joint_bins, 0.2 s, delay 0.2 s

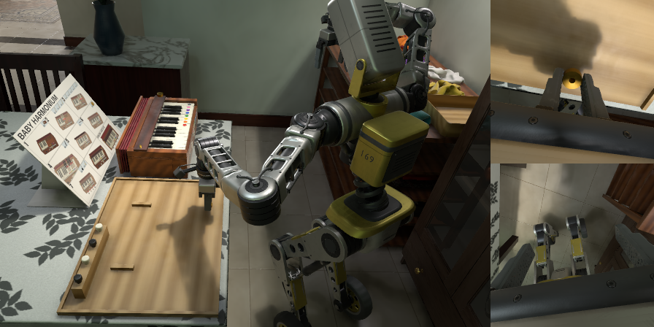R joints 140 40 -109 102 -50 97 -121, 370 -162 334, 0 0 -100, 0 -100 0, 110. L joints 93 124 -105 132 -100 81 68, 185 453 45, 0 0 -100, 85 -53 0, 25. Torso joints 329. Base. Camera -540 835 824, 65 -46 -60, -54 -84 6

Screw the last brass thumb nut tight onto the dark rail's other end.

128 128 128 128 128 128 128 255 133 106 155 109 146 153 176 1 127 128 128 128
